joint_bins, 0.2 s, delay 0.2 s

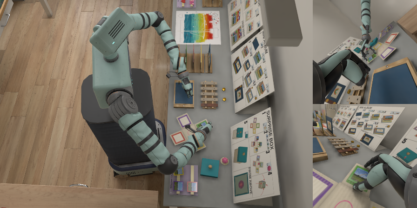R joints 41 60 -81 93 16 -2 88, 433 -178 20, -7 53 -84, 95 30 11, 38, tips 12 4 105, 12 74 105, 5 37 62. L joints 48 45 -81 104 43 -11 17, 377 -2 70, 13 -39 -91, -28 87 -41, 0, tips 18 -37 68, 14 -40 104, 5 -37 62. Torso joints 333. Base. Camera 182 -855 1603, 0 48 -88, 99 -11 -6

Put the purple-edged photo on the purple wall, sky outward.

123 148 135 159 135 92 135 123 128 128 128 128 128 128 128 128 128 128 127 128 127 128 128 128 0 128 128 128 128 128 128 128 128 128 128 128 128 128
